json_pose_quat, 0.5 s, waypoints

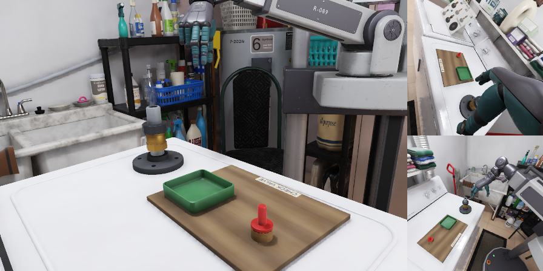R 353 -426 242, 0 0 -100, 100 0 0, 93, tips 15 -10 122, 23 103 119, 6 105 123, -9 33 82, -20 34 77. Camera 1085 -270 287, -93 -21 -30, -21 98 -4
{"arm": {"position": [0.353, -0.426, 0.242], "rotation": [0.001, 0.707, 0.707, 0.000], "gripper": 0.093, "thumb": [0.015, -0.010, 0.122], "index": [0.023, 0.103, 0.119], "middle": [0.006, 0.105, 0.123], "ring": [-0.009, 0.033, 0.082], "little": [-0.020, 0.034, 0.077]}}

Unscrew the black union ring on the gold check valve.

{"arm": {"position": [0.361, -0.437, 0.236], "rotation": [0.002, 0.783, 0.621, -0.001], "ring": [-0.009, 0.031, 0.078], "little": [-0.018, 0.032, 0.072]}}
